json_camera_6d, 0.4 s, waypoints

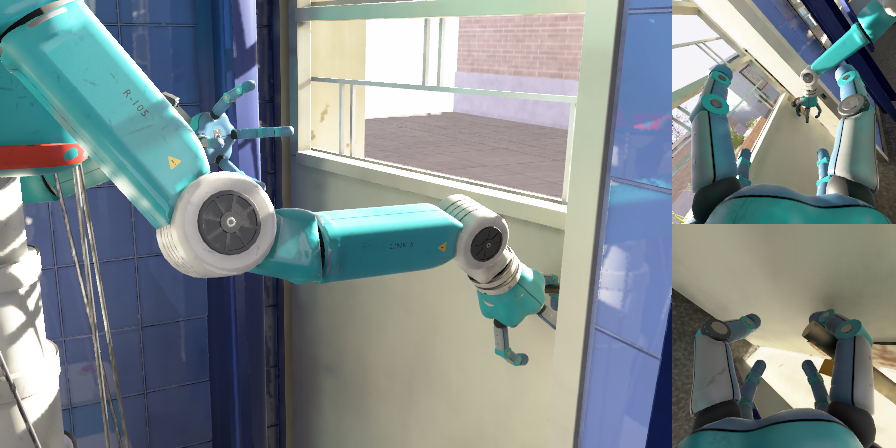R 261 138 905, 54 61 58, 60 21 -77, 69, tips 0 -41 123, 43 0 123, 0 41 123, -41 0 123. L -120 -127 1019, 79 7 -60, -60 22 -77, 126, tips 0 73 123, 73 0 123, 0 -73 123, -73 0 123. Camera 1095, 0 -97 -25
{"right": {"position": [0.261, 0.138, 0.905], "rotation": [0.591, -0.766, 0.252, 0.601, 0.209, -0.771], "gripper": 0.069, "thumb": [0.000, -0.041, 0.123], "index": [0.043, 0.000, 0.123], "middle": [0.000, 0.041, 0.123], "ring": [-0.041, 0.000, 0.123]}, "left": {"position": [-0.120, -0.127, 1.019], "rotation": [-0.077, -0.973, -0.216, -0.604, 0.218, -0.767], "gripper": 0.126, "thumb": [0.000, 0.073, 0.123], "index": [0.073, 0.000, 0.123], "middle": [0.000, -0.073, 0.123], "ring": [-0.073, 0.000, 0.123]}}

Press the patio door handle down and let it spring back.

{"right": {"position": [0.267, 0.175, 0.904], "rotation": [0.588, -0.770, 0.250, 0.605, 0.213, -0.767], "gripper": 0.069, "thumb": [0.000, -0.042, 0.123], "index": [0.039, 0.000, 0.123], "middle": [0.000, 0.041, 0.123], "ring": [-0.041, 0.000, 0.123]}, "left": {"position": [-0.120, -0.126, 1.019], "rotation": [-0.076, -0.973, -0.216, -0.604, 0.217, -0.766], "gripper": 0.126, "thumb": [0.000, 0.073, 0.123], "index": [0.073, 0.000, 0.123], "middle": [0.000, -0.073, 0.123], "ring": [-0.073, 0.000, 0.123]}}
